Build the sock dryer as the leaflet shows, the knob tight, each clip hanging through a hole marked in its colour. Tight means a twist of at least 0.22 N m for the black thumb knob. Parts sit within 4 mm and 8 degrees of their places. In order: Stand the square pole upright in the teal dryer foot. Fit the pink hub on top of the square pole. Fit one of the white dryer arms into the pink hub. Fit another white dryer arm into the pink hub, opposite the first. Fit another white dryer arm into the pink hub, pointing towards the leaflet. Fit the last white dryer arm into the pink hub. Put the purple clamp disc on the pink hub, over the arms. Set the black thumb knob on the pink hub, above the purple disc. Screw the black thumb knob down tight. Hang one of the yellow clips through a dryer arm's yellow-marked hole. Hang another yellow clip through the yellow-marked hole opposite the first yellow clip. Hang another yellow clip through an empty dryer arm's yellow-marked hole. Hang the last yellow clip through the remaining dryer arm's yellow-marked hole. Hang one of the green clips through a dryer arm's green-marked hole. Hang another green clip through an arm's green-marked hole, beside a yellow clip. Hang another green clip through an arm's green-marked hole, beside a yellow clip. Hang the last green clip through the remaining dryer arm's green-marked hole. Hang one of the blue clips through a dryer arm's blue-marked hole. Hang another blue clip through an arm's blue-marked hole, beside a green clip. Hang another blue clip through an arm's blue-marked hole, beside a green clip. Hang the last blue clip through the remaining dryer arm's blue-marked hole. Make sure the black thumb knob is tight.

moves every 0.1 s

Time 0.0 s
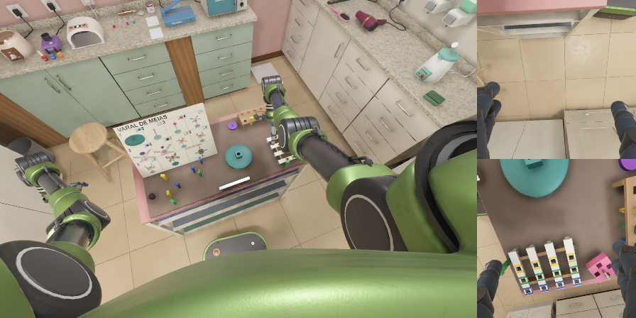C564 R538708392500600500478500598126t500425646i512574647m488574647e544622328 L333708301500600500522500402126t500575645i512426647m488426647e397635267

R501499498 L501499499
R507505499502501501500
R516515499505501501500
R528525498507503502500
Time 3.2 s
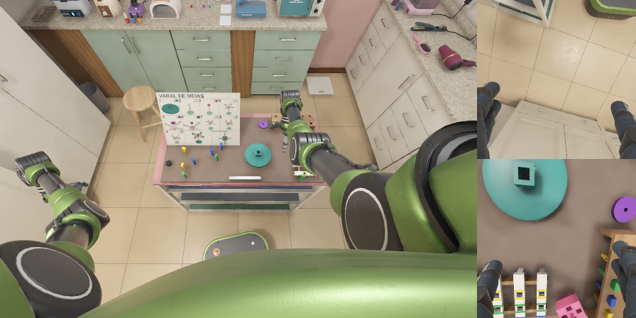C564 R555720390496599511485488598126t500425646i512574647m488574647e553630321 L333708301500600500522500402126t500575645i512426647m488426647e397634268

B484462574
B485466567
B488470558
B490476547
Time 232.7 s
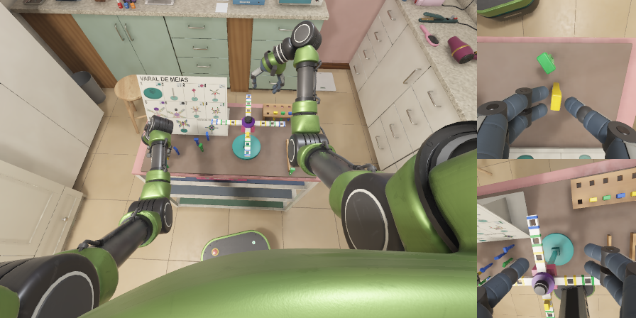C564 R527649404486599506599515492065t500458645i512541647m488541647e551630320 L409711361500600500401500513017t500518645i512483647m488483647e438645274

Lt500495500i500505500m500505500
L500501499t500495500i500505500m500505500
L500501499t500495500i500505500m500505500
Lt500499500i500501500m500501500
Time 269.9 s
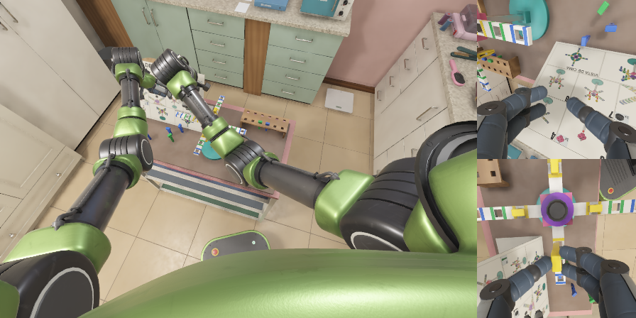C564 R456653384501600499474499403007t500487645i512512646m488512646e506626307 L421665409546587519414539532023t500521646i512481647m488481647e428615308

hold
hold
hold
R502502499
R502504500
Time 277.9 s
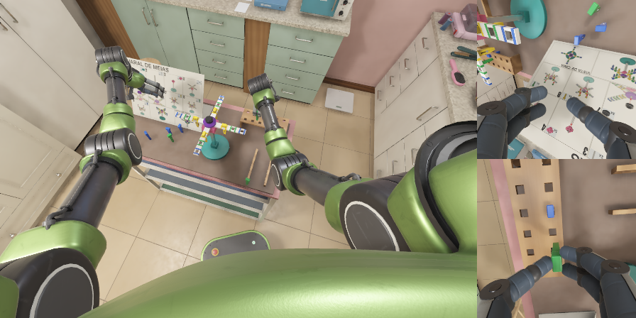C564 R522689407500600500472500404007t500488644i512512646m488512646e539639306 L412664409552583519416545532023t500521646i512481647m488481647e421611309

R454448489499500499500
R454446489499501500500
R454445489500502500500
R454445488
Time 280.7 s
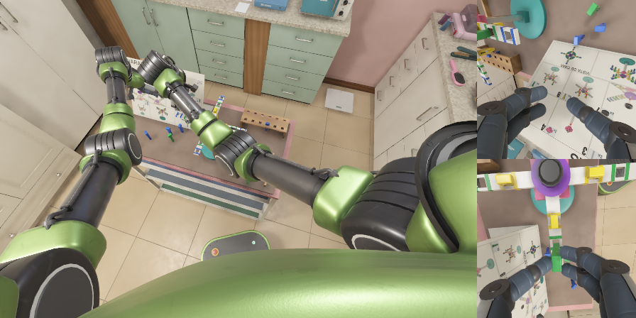C564 R445657387499600498472498404008t500487645i512512646m488512646e500618310 L412664409552583519416545532023t500521646i512481647m488481647e422611309

R502507498
R501506499
R501504499500500500500
hold
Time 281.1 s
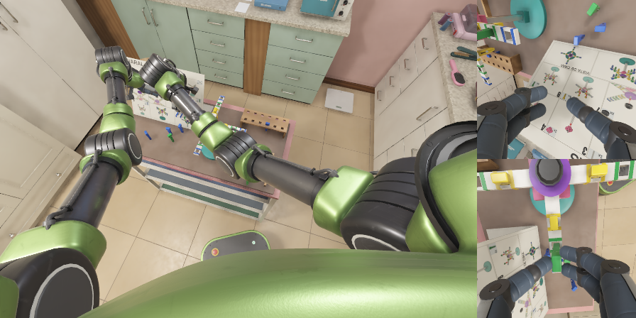C564 R445659387500600498472498404008t500487645i512512646m488512646e500619310 L412664409552583519416545532023t500521646i512481647m488481647e422611309

hold
hold
R502503499502499501500 L490509491499496503500t500501500i500498500m500498500
R503507498504499502500 L479519484499491507500
R503513498505499503500 L467531476498487510500
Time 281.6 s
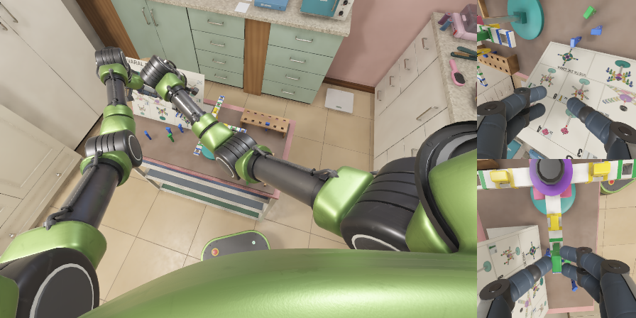C564 R445660387499600499473499404008t500487645i512512646m488512646e500620309 L409666408549585520414543529024t500521646i512480647m488479647e422613307

R503517497504499503500 L462536471498484512500t500501500
R502520498 L459538469497483513500
R502521498 L459538467497483513500
R502519499 L459538466497483514500
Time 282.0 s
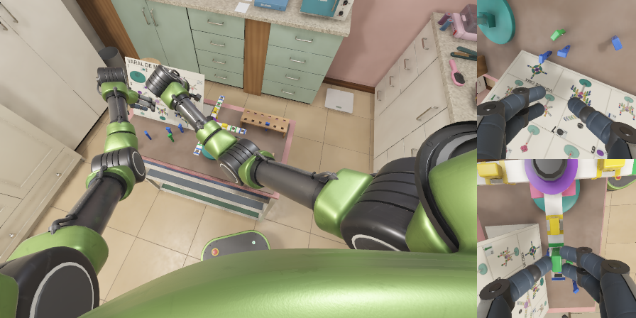C564 R445666386496600502473501404008t500487645i512512646m488512646e503623307 L396678399534591526406532512026t500522646i512479647m488479647e422622300

R502516499t500505499i500495498m500496499 L460538465497483514500
R502510499t500502499i500498499m500498499 L459538464498483514500
Rt500499500i500501500m500501500 L459537463498483514500
R501500499t500498500i500502500m500502500 L460536462499483514500
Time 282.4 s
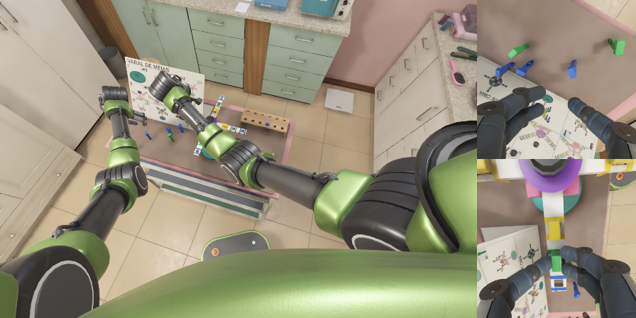C564 R445671386496600502473501404009t500487645i512513646m488513646e503624306 L382691388515595528402517493026t500522646i512479647m488479647e422630292

R502496499t500497500i500503500m500503500 L462535462498483514500
R505486500499501501500t500496500i500504500m500504500 L465532465499485512500
R512475503498502502500t500495500i500505500m500505500 L471527470499487511500
R529470508493505505500 L481517480
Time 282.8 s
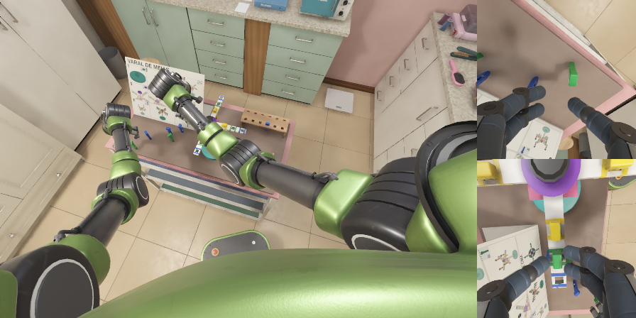C564 R446668387496600502473500404017t500482645i512517646m488516646e504624307 L370702377497596527403504476026t500522646i512479647m488479647e422634287

R547471513489509509500
R562479517485511511500 L497502496500498502500
R569488519484512512500t500499500m500501500
R572497519483512512500
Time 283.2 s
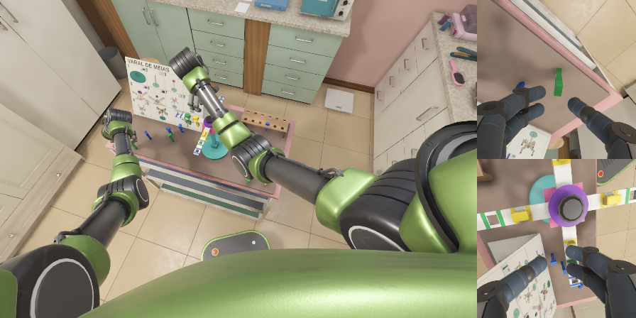C564 R462660391485598489464485408022t500480645i512519646m488519646e512625313 L367704375493596527404500472026t500522646i512479647m488479647e422635286

R572503519483512512500
R572508517483512511500
R572510515483512511500
R573511513484513511500
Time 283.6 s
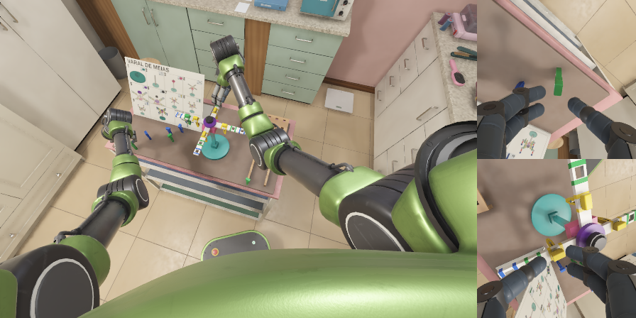C564 R481662396472593476456466417023t500480645i512519646m488519646e525626319 L367704375492596527404500472026t500522646i512479647m488479647e421635286

R572511512484513511500
R567510511486512510500
R557507509488510509500
R538504505492507506500
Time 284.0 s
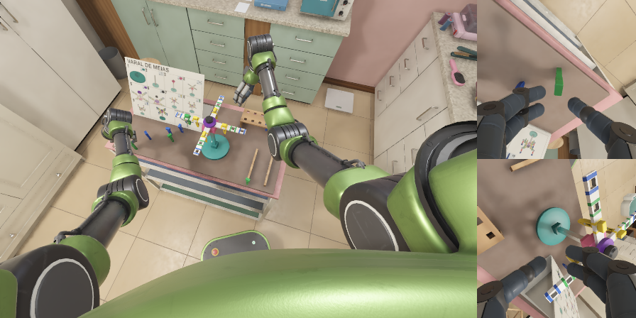C564 R502665400457584466451447431023t500480645i512519646m488519646e538624324 L367704375492596527404500472026t500522646i512479647m488479647e421635286

hold
hold
R501499498500500500500
hold
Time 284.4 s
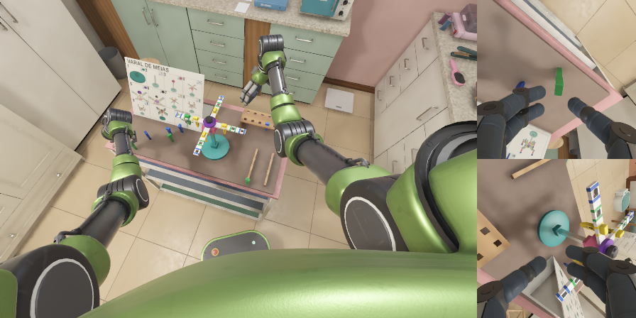C564 R509666401452580463450441436023t500480645i512519646m488519646e540624325 L367704374492596527404500472026t500522646i512479647m488479647e421635286

hold
R501500499 L499507500500498500500
L498515501499497500500
L498521501
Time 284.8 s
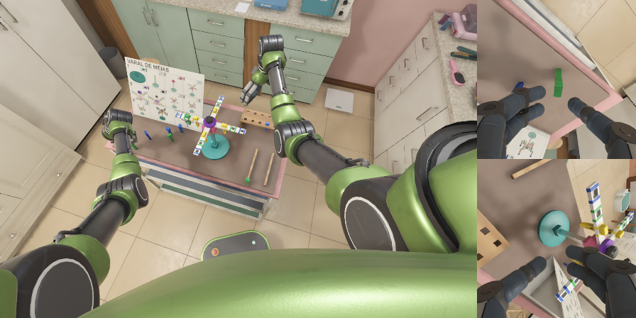C564 R509666401452580463450441436023t500480645i512519646m488519646e541624326 L366705375492596527404500471026t500522646i512479647m488479647e421634287

L499521500t500495500i500506500m500504500
L500514499500499500500m500505500
L500508498t500494500i500506500m500505500
Lt500494500i500507499m500505500
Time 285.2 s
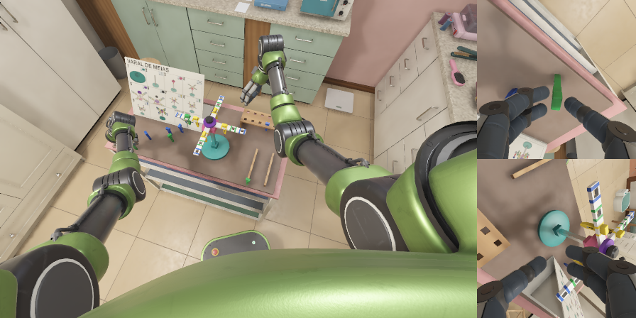C564 R510666401453580463450441436023t500480645i512519646m488519646e541624325 L366712375492596526405500469017t500518646i512484647m488483647e420631290

L500501499t500494500i500506500m500505500
L501501499t500494500i500506500m500505500
L501501499t500499500i500503500m500505500
L501501499500501500500t500497498i500503498m500502499
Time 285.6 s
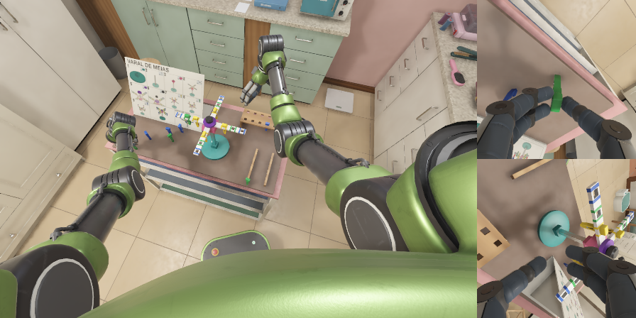C564 R509666401453580463450441436023t500480645i512519646m488519646e541624326 L366713375492596526405500469009t500514646i512488648m488486647e419630291

L501498498t500493497i500505497m500504498
L501490498t500490495i500507496m500505497
L500481498i500507497
L500481498m500506498
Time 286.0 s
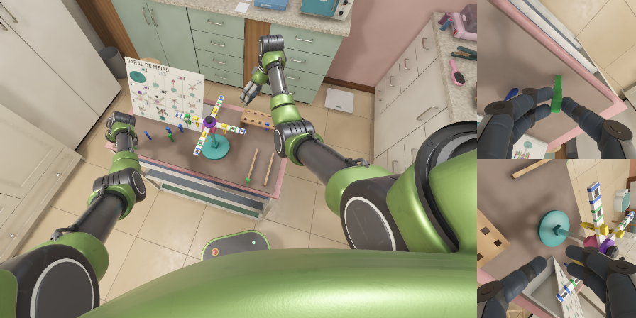C564 R509666401453580463450441436023t500480645i512519646m488519646e541624325 L366711375492596526405500470007t500512645i512488646m488487646e420632289

Lt500492497i500508497
L501495498
hold
hold
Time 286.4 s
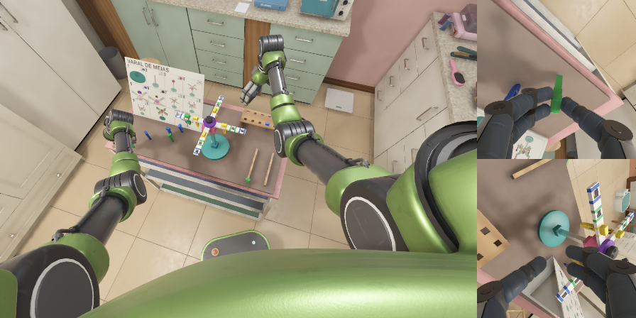C564 R509666401453580463450441436023t500480645i512519646m488519646e541624326 L366708375492596526405500470007t500512645i512488646m488487647e420633288

hold
L510484506505502502500
L520468513509503503500
L531453518513505505500
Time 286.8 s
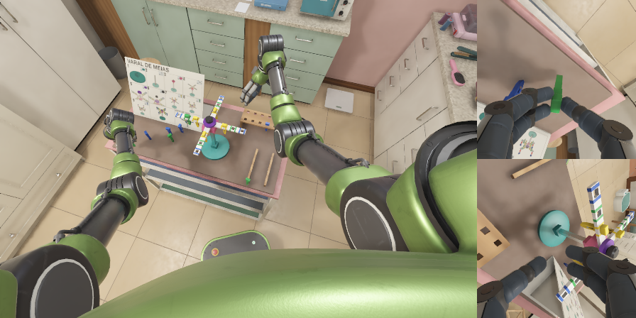C564 R510666401453580463450441436023t500480645i512519646m488519646e541624325 L368705377491595529404500471007t500512645i512488646m488487647e422635286

L539446518514506505500
L544443516514507504500
L547442514514507503500
L549443511513508502500
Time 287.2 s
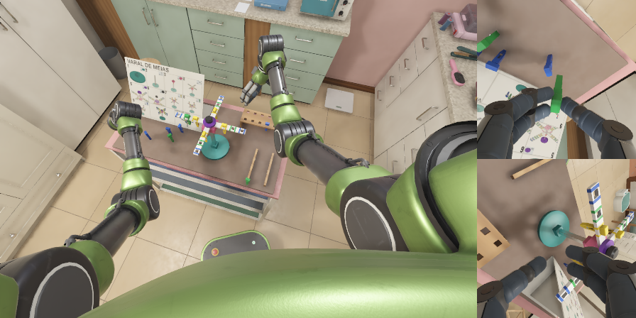C564 R509666401452580463450441436023t500480645i512519646m488519646e540624326 L380687383489589544403499478007t500512645i512488646m488487647e429641279

L551445509512508502500
L554448507510508501500
L556450506509509501500
L559453506507509500500
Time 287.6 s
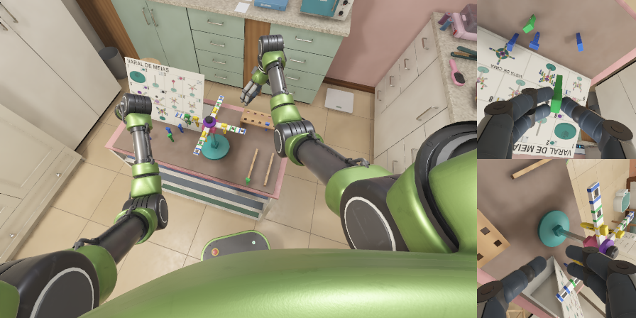C564 R509666401453580463450441436023t500480645i512519646m488519646e541624326 L397670386491583555401499486007t500512645i512488646m488487647e435644275

L561457507506510499500
L564461509504510499500
L566466510502511498500
L568472513500511498500
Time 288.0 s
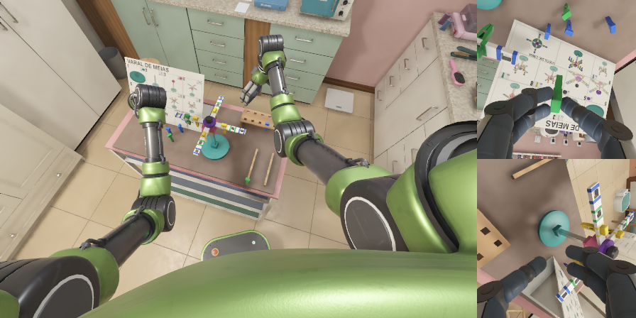C564 R509666401453580463450441436023t500480645i512519646m488519646e540624326 L417657390498580560400500497007t500512645i512488646m488487647e441644276

L569477514497512498500
L571484517495512498500
L572489519492512498500t500493498m500507497
L572496520489511499500
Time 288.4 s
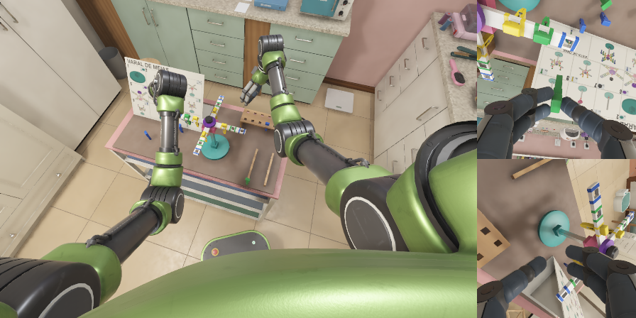C564 R509666401453580463450441436023t500480645i512519646m488519646e540624326 L440651395507582556400502509007t500512645i512488646m488487647e447640283

L572500520487511500500
L572504519484511501500
L570507518482510501500
L563508514481509502500
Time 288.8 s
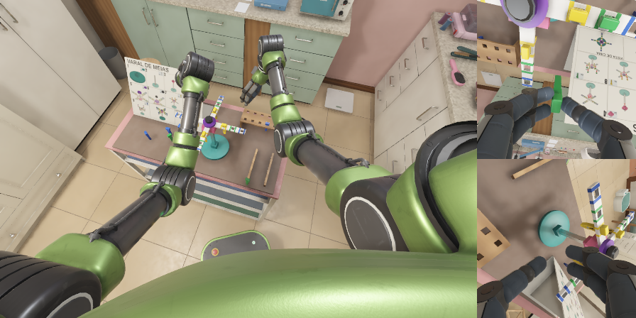C564 R509666401452580463450441436023t500480645i512519646m488519646e540624325 L463653401512590541402504521007t500513645i512488646m488487646e456630295

L553507509483507502500
L534504504488505502500
hold
L505500498
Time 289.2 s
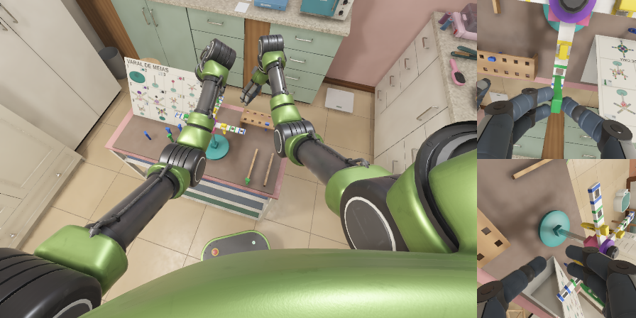C564 R509666401452580463450441436023t500480645i512519646m488519646e540624325 L476655403512596525404505526007t500513645i512488646m488487646e463619303

hold
hold
hold
hold
L499499499
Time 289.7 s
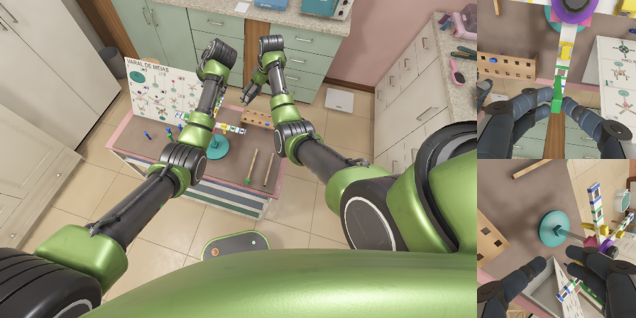C564 R509666401452580463450441436023t500480645i512519646m488519646e540624325 L477655403512596525404506526007t500513645i512488646m488487646e464619303

L498500499
hold
hold
hold
L499499499
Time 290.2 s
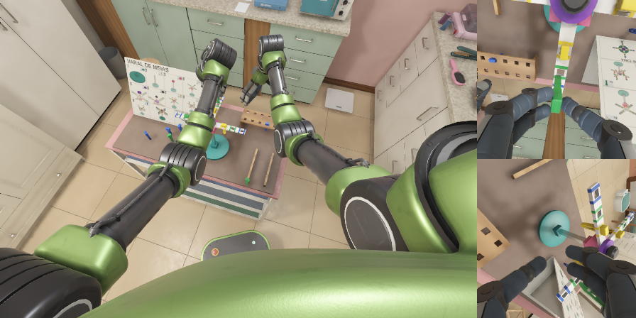C564 R509666401452580463450441436023t500480645i512519646m488519646e540624325 L476655404512596525404506526007t500513645i512488646m488487646e463619303

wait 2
L499501498500501501500
L498503497500502503500
L498505497
L498506497500502502500
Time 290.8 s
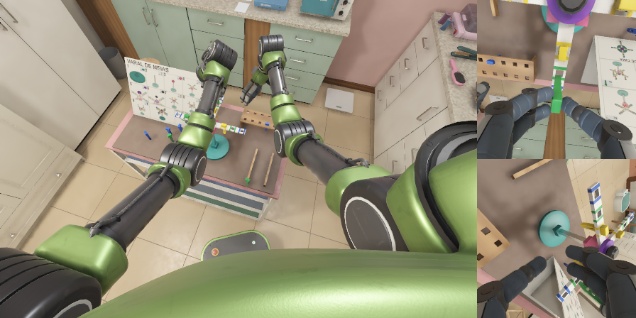C564 R509666401452580463450441436023t500480645i512519646m488519646e540624325 L476656403511596525404504527007t500513645i512488646m488487646e464619303

L498506498
L499506498
L499506499
L499506499
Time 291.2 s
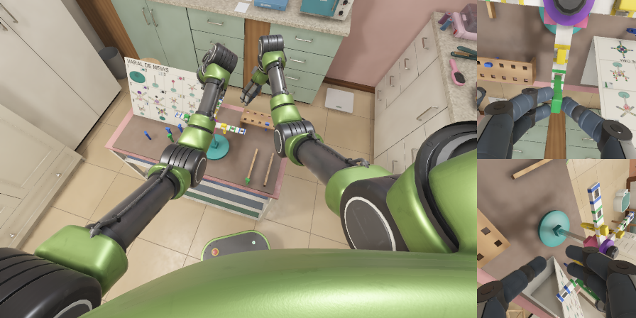C564 R509666401452580463450441436023t500480645i512519646m488519646e540624325 L476658403510596524404503529007t500513645i512488646m488487646e463620302

L499505499
hold
L499500498
hold
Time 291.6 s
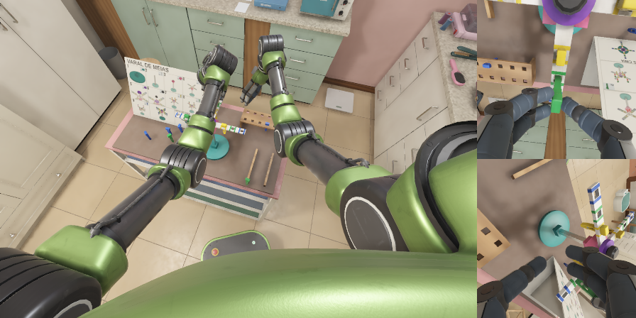C564 R509666401452580463450441436023t500480645i512519646m488519646e540624325 L476660403510596524404503529007t500513645i512488646m488487646e463620302

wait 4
L499499498
hold
hold
L499506498
L499514498500501501500
L499520497
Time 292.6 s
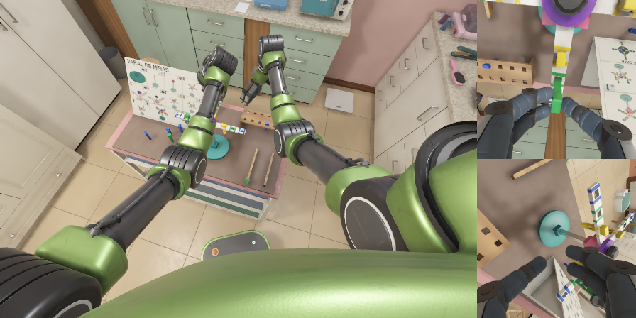C564 R509666401452580463450441436023t500480645i512519646m488519646e540624325 L476662403510597524404503529007t500513645i512488646m488487646e463621302

L499522497
L499521497
L499519497t500494498i500506498m500504499
L499512498500500500500t500498499i500502499m500501499
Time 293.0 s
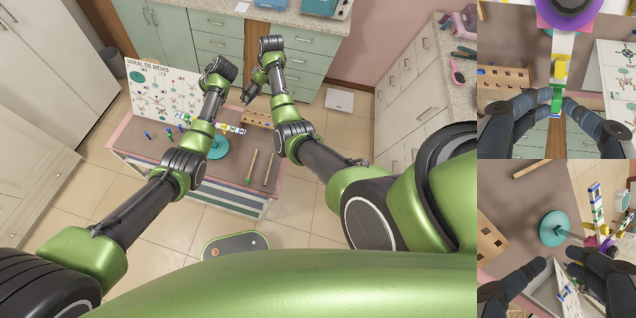C564 R509666401452580463450441436023t500480645i512519646m488519646e540624325 L476668403510597524404502530007t500513645i512488646m488487646e463622301

L499505498t500501500i500499500m500499500
Lt500502500i500498500m500498500
L499495498t500501500i500499500m500499500
L495486499t500501500i500499500m500499500
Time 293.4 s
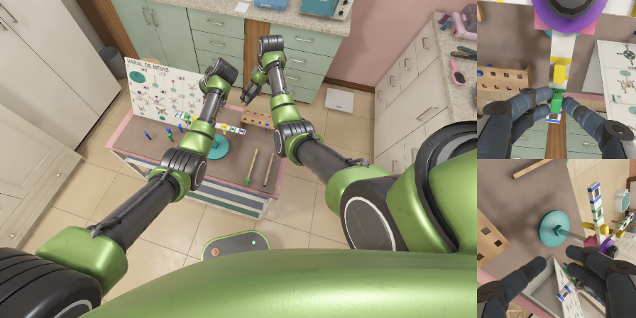C564 R509666401452580463450441436023t500480645i512519646m488519646e540624325 L476670403510597524404502529011t500515646i512486647m488485646e463622301

L488476499500501500500t500506500i500494500m500494500
L471472500499503501500t500507500i500493500
L453474501499505502500
L439482500498507503500
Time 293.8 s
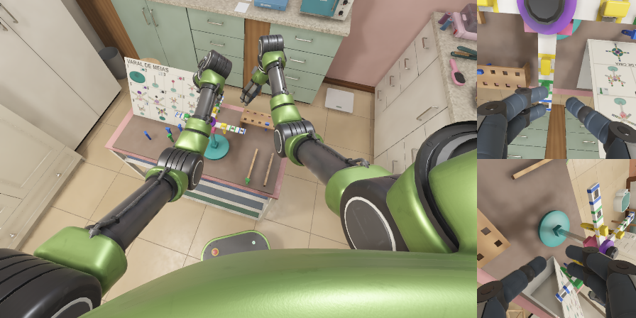C564 R509666401452580463450441436023t500480645i512519646m488519646e540624325 L469663403509597523405502532023t500520646i512481647m488480646e460622301

L431489498497508503500t500502500i500498500
L429497496496509504500t500501500
L429503493495509504500
L430510491494508504500
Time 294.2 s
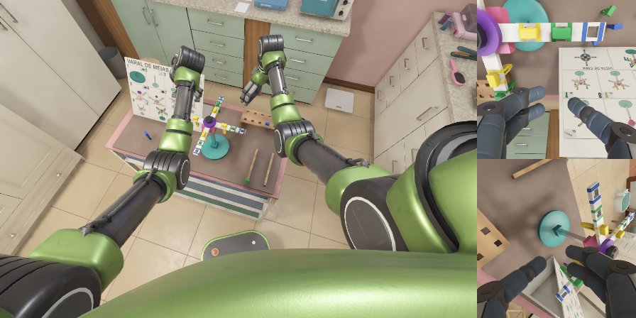C564 R509666401452580463450441436023t500480645i512519646m488519646e540624325 L447661403508598518409500540025t500522646i512479647m488479646e451625301

L432514489494508504500
L433520488494508504500
L435525486494508504500
L439532484494508503500
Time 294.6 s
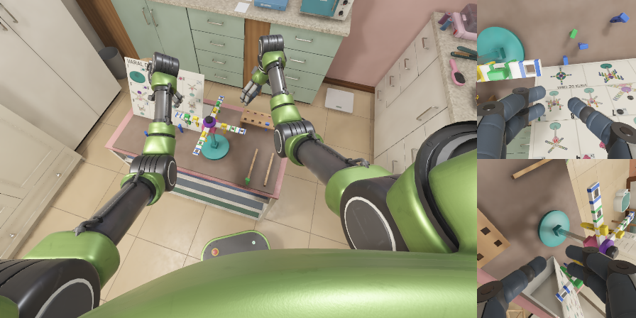C564 R509666401452580463450441436023t500480645i512519646m488519646e540624325 L426667399505599511413499549026t500522646i512479647m488479646e441627299

L445538482494509503500
L455546480494510503500
L466554479495511503500
L483560479496512503500
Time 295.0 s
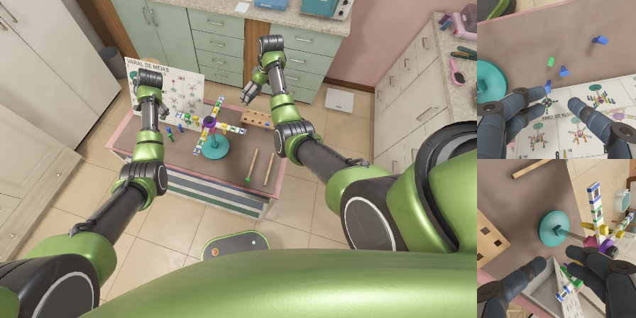C564 R509666401452580463450441436023t500480645i512519646m488519646e541624325 L410680394503600503418500558026t500522646i512479647m488479646e435630295

L497562480497513503500
L509558482498513502500
L514548485499511501500
L512532490
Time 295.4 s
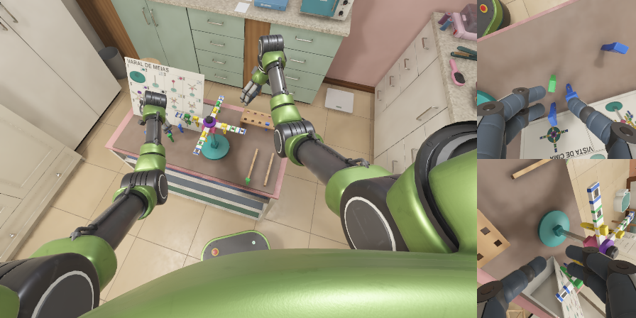C564 R509666401452580463450441436023t500480645i512519646m488519646e541624325 L410699388500600500427500568026t500522646i512479647m488479646e435634290

hold
hold
hold
hold
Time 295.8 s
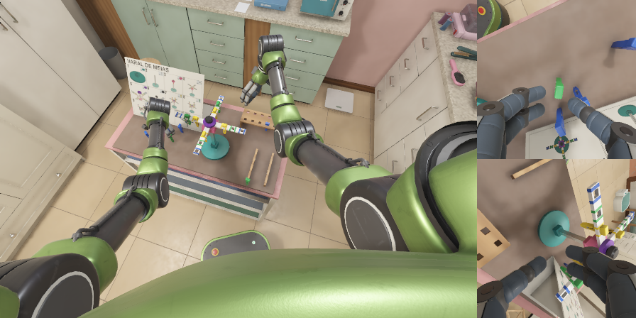C564 R509666401452580463450441436023t500480645i512519646m488519646e540624325 L412704387501600500429500570026t500522646i512479647m488479646e436635289

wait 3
L501499499
hold
hold
L499508500
L498516501500500501500
L498521501
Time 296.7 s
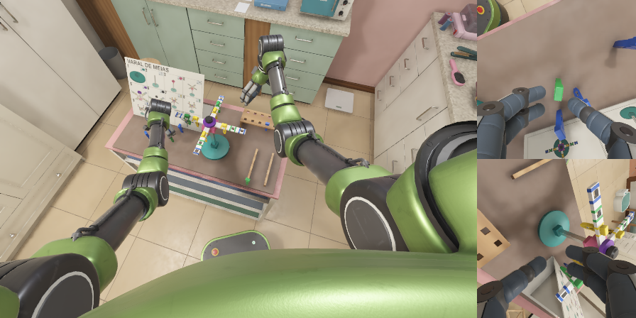C564 R509666401452580463450441436023t500480645i512519646m488519646e540624326 L412706387500600500429500570026t500522646i512479647m488479646e436635290

L498520500t500496500i500505500m500504500
L500515499t500495500
Lt500495500i500505500m500505500
L500503499t500495500i500506500m500505500
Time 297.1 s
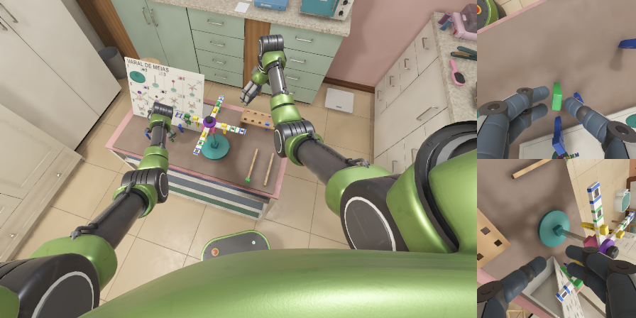C564 R509666401452580463450441436023t500480645i512519646m488519646e540624325 L412711388500600500429500570017t500517646i512484647m488483646e436633292

L500501499t500495500i500506500m500505500
L500501499t500495500i500506500m500505500
Lt500495500i500506500m500505500
L500500498500501500500t500499500i500501500m500501500
